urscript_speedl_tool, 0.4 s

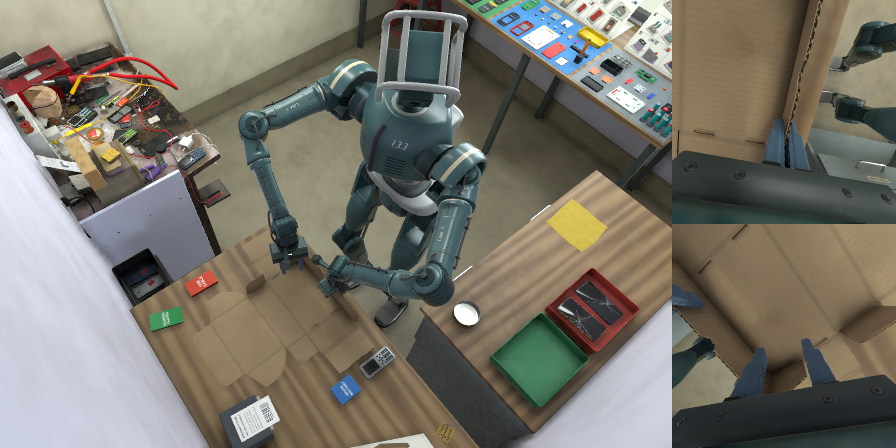R -112 1416 687, 5 99 -16, -97 2 -24, 44. L 22 1453 630, -8 99 12, 79 -1 61, 2. Base. Camera 1503, 2 86 52, 100 -2 0

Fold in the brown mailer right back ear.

speedl(in_tool([-0.062, -0.102, -0.048, 0.06, -0.04, -0.71]), a=5) # right
rq_move(161) # right
speedl(in_tool([0.000, 0.000, 0.000, 0.00, 0.00, 0.00]), a=5) # left
rq_move(255) # left
set_base([0.000, 0.000, 0.000])
